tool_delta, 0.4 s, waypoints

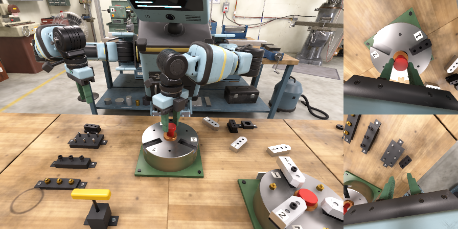R -316 309 589, 0 100 0, -75 0 66, 34. L 2 351 481, 0 100 0, 71 0 70, 37. Base. Camera 480, 1 54 84, 100 -2 0

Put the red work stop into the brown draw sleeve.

R500500500 L500500508500500500464 B500500500
